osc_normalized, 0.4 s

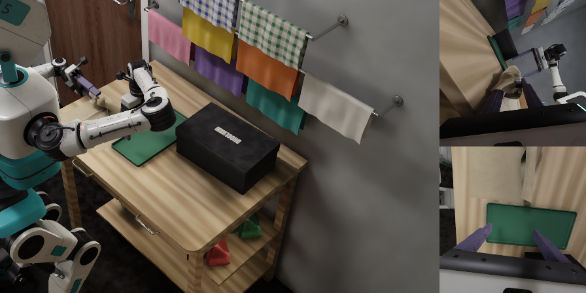R 426 -169 79, 0 -1 -100, 100 -1 0, 115. L 441 96 48, -1 -100 0, -26 1 96, 47. Base. Camera -542 -1353 1480, 55 46 -70, 69 -72 7

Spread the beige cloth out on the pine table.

[0.000, 0.000, 0.000, 0.000, 0.000, 0.000, -0.79, -0.044, -0.002, 0.003, -0.008, -0.298, 0.001, 0.60, 0.000, 0.000, 0.000]
